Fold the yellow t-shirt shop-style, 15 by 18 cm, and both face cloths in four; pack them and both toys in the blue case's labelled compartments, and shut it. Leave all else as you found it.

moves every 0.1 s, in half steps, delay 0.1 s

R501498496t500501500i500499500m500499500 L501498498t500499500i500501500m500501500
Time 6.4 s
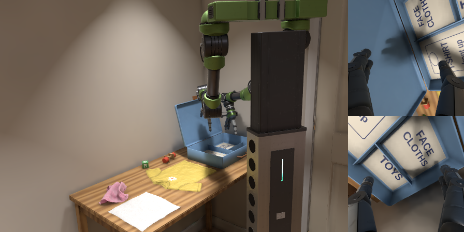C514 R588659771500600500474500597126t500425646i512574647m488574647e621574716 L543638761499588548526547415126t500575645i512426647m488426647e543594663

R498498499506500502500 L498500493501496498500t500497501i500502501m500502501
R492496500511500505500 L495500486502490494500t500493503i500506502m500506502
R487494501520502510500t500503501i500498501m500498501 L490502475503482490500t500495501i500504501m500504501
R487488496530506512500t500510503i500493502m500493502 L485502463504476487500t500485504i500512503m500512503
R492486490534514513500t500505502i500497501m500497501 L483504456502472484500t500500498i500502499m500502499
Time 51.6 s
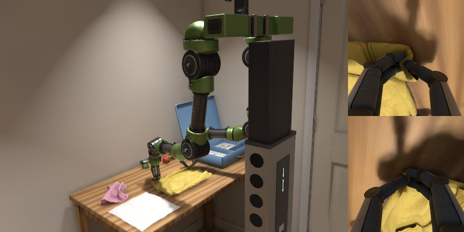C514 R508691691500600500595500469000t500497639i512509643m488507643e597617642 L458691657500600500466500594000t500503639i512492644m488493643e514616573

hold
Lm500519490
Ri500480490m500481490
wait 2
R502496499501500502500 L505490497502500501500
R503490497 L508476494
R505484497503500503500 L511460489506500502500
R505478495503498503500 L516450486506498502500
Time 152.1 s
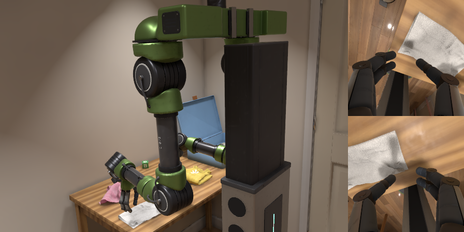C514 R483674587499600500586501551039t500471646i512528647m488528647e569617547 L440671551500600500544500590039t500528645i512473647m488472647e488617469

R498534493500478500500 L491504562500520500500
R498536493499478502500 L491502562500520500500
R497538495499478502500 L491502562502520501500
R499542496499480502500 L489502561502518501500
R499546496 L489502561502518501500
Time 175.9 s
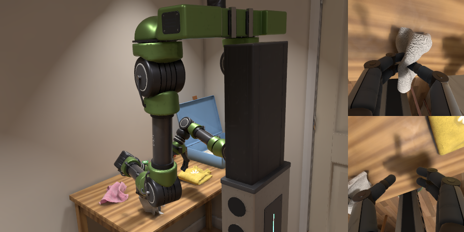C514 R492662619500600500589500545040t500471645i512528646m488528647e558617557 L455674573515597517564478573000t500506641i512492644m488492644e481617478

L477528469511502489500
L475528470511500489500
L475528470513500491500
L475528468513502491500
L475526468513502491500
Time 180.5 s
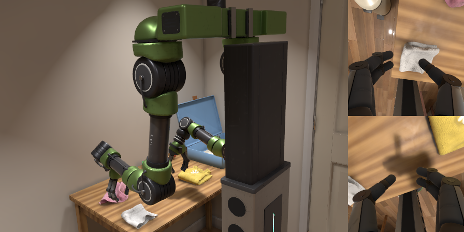C514 R492662619500600500589500545040t500471645i512528646m488528647e558617557 L428663559500600500562500579049t500534646i512467647m488468647e476617482

B501492500
L502500501 B502479500
B504464500
B505453500
B506445500
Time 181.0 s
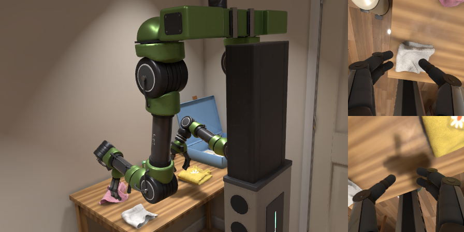C514 R498661626500600501589499545040t500471645i512528646m488528647e565617567 L433663566500600500562499579049t500534646i512467647m488468647e483616493

B506443500
B506446500
B505454500
B504466500
B502481500
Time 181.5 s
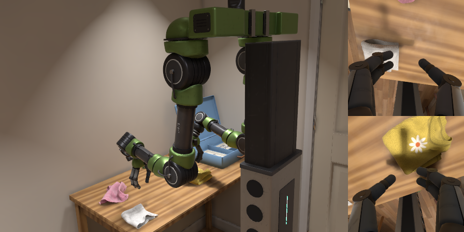C514 R516662650500600500589501545040t500471645i512528646m488528647e581617588 L451663590500600500562501579050t500534646i512467647m488468647e499616514

B503493500
B513495500
B527491500
B537487500
B537485500
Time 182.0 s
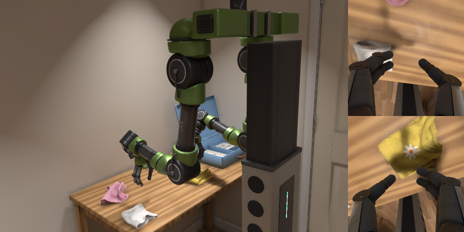C514 R513661656500600501589500545040t500471645i512528646m488528647e577617598 L449663596500600501562499579050t500534646i512467647m488468647e495616524

B530487500
B516493500
L508492486
hold
hold
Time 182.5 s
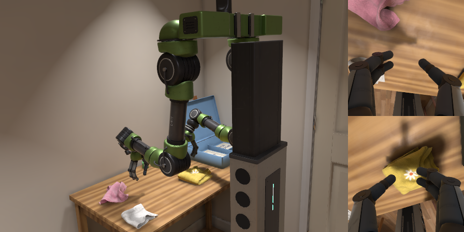C514 R508662669500600500589500545040t500471645i512528646m488528647e574617605 L444663610500600499562500579050t500534646i512467647m488468647e492617531

hold
hold
hold
hold
hold
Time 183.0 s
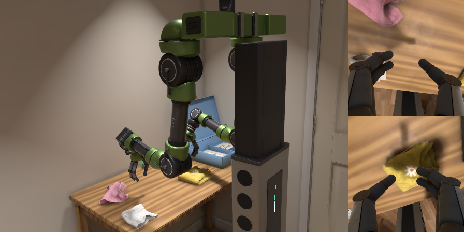C514 R508662668500600500589500545040t500471645i512528646m488528647e574617606 L444664609500600500562500579050t500534646i512467647m488468647e492616532

hold
hold
hold
hold
R482496499 L493496502
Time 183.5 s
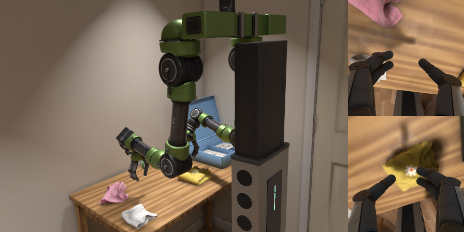C514 R509662667500600500589500545040t500471645i512528646m488528647e574617606 L444663608500600500562500579050t500534646i512467647m488468647e492616531

R462492496500502500500 L489490503500498500500t500499500i500501500
R434484492 L481484503
R414482489500504500500 L474480505500496500500m500501500
R401480489 L467478506i500501500
R397480488500504500500 L467478507500496500500t500499500
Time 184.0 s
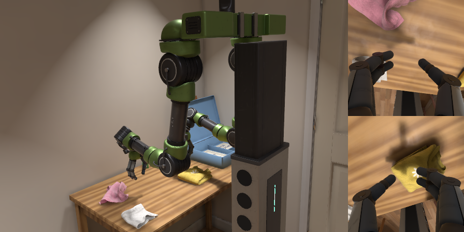C514 R497660667500600500590500544040t500471645i512528646m488528647e568617611 L440661609500600500560500580048t500533646i512468647m488468647e489616534

R397478490 L464478509i500501500m500501500
R399478489499504502500 L467478507500496500500
R399478489 L467476507t500495499i500504499m500504499
R399478489499504502500 L469476506500496500500t500499500i500501500m500501500
R399478491 L469476508t500495499i500503499m500504499
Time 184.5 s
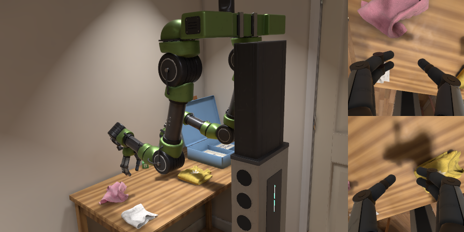C514 R474655665500600500591500542040t500471645i512528646m488528647e555614619 L433656611500600500559500581043t500530645i512470646m488470646e483614538

R399478491501504502500 L467478507500496500500t500499500i500500501m500501500
R399478491501504502500 L467478507500496500500t500500501i500501500
R399480489 L467478507t500500501
R399480489500504500500 L469478508500496500500t500501500i500501500
R403480490500504500500 L469478508
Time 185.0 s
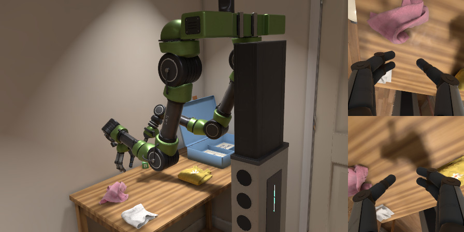C514 R452651663500600500592500539040t500471645i512528646m488528647e539607625 L425651613500600500556500583041t500529646i512471647m488471646e478612542

R419480492 L474482505499496502500
R439484494 L480484505
R468490495499502502500
Lt500499500
R501498498
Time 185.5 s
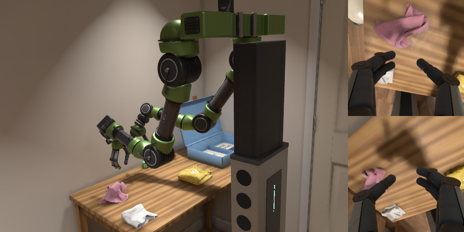C514 R437648661501600500593500538040t500471645i512528646m488528647e530601627 L420649614500600500555500584042t500530645i512472647m488471646e475611544

hold
hold
hold
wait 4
R502502501 L502502499
R502512501e498512501 L502512501e497512503
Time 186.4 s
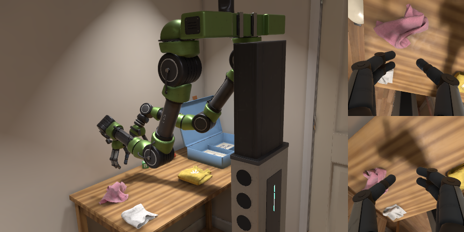C514 R437648661500600500593500537040t500471645i512528646m488528647e530601627 L420649614500600500555500584041t500529645i512472647m488471646e475611544

R502528501e498528501 L502528501e497528503
R502546499e498544501 L502544501e497544503
R501558498e498550501 L502558499e498550501
R501560498e498552501 L502560499e498552499
R502558499e498552501 L502560499e498552499
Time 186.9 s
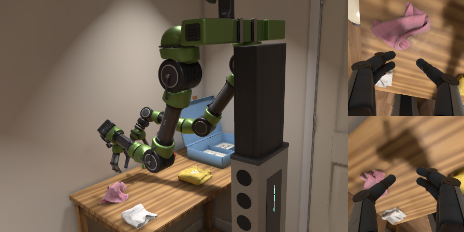C514 R437657662500600500593500537040t500471645i512528646m488528647e530610627 L420657614500600499555501584041t500529645i512472647m488471646e475620544

R502552499e498550501 L502552499e498552501
R502550499e498550501 L502548499e497550503
R502548499e498550501 L502548499e497550503
R502550499e498550501 L502550501e497550503
R502550501e498550501 L502550501e497550503
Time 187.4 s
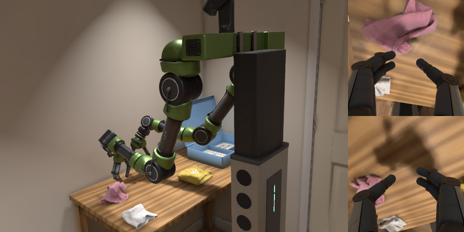C514 R437669661500600500593500537040t500471645i512528646m488528647e530621627 L420669614500600500555500584041t500529645i512472647m488471646e475631544

R502546501e498550501 L502546501e497550503
R502536501e497548503 L502536499e495548505
Re498532501 Le495532503
hold
hold
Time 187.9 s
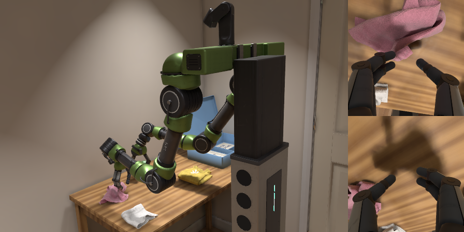C514 R437677662500600499593500537040t500471645i512528646m488528647e530630627 L420677614500600500555500584041t500529645i512472647m488471646e475640544

hold
hold
hold
L505502504500496500500
L509504507500492500500m500501500
L514508510498486501500
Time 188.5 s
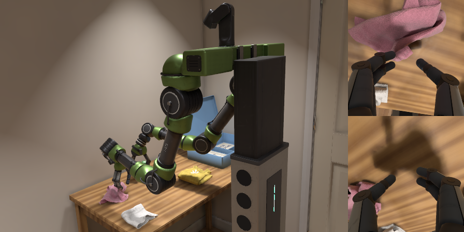C514 R437677662500600500593500537040t500471645i512528646m488528647e530630627 L421677615500600500554500584041t500529645i512472647m488471646e475640544

L516512511498482501500m500500501
L514518508495480503500i500501500m500501500
L513524506497480503500
L510530503497480503500t500496499i500503499m500503499
L508534500498480501500t500499500i500501500m500501500
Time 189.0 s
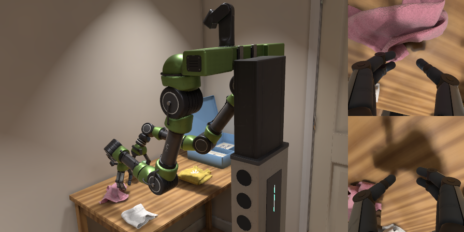C514 R437677662500600500593500537040t500471645i512528646m488528647e530630627 L423681617499600497542503591040t500529645i512472647m488472646e479641543

L505538497498486501500
L504542495
L500540494
L500532494500498500500
L499518496
